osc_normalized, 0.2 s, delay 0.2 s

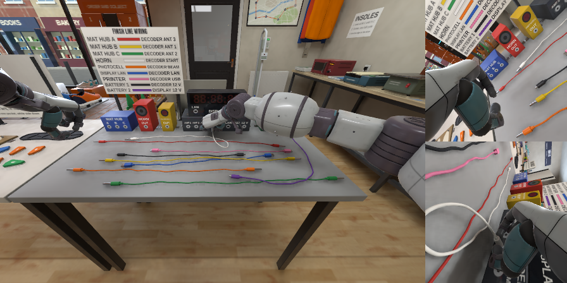R 955 1 26, 66 -3 -75, 3 100 -1, 5, tips 24 40 133, 27 77 136, 9 55 81. L 700 496 150, 10 26 -96, -100 1 -10, 5, tips 24 -40 133, 26 -77 135, 9 -54 93. Base. Head 0 33. Camera 268 0 397, 84 0 -55, 0 -100 0

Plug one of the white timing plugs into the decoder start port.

[0.000, 0.000, 0.000, 0.000, 0.000, 0.000, 0.99, 0.005, -0.003, -0.013, 0.002, -0.005, -0.014, 0.000, -0.003, -0.009, 0.000, 0.000, 0.000, 0.000, 0.000, 0.000, 0.90, 0.000, 0.000, 0.000, 0.000, 0.000, 0.000, 0.000, 0.000, 0.000, 0.000, 0.000, 0.000, 0.000, 0.000]
